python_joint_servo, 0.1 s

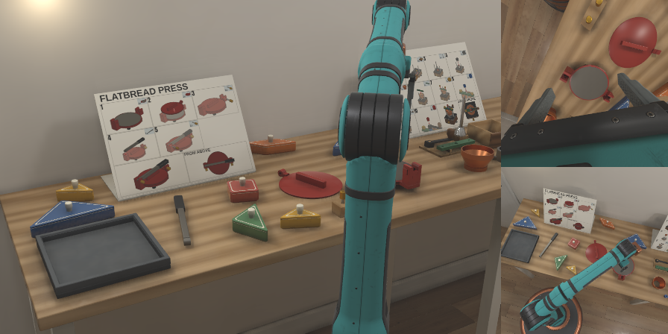R joints -4 -3 87 0 97 3, 613 34 1119, 0 0 -100, -1 100 0, 110. Base. Camera -957 -107 1593, 88 29 -39, 30 -95 -2
arm.servo_j([-0.063, -0.056, 1.510, 0.000, 1.686, 0.051])
arm.gripper.move(0.110)
base.move(0.000, 0.000, 0.000)

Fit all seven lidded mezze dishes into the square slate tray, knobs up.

arm.servo_j([-0.083, 0.013, 1.459, 0.000, 1.669, -0.094])
arm.gripper.move(0.070)
